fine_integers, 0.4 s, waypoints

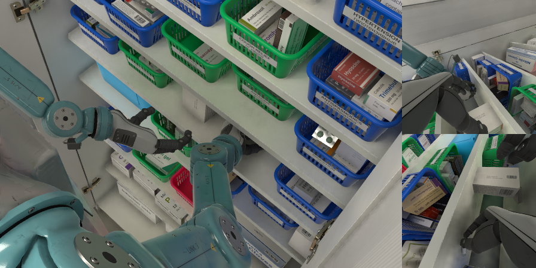R 532 -106 1021, 63 -46 -63, 60 80 1, 0, tips 15 38 124, 16 56 125, 6 44 72. L 404 47 1069, 89 2 -46, -2 100 0, 82, tips 15 2 124, 21 -95 125, 4 -95 125. Camera 19 -347 1956, 40 32 -86, 67 -74 4
53215,-10552,102079,7222,21563,-3327,0,1516,3760,12425,1625,5595,12527,636,4374,7212,40406,4664,106889,-222,20464,186,8196,1481,196,12430,2087,-9513,12518,412,-9487,12538

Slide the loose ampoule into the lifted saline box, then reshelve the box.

53216,-10549,102078,7221,21563,-3326,0,1610,4446,12237,1707,5011,12340,637,4375,6832,40405,4657,106891,-220,20465,188,8209,1468,139,12416,2120,-9542,12501,416,-9446,12532
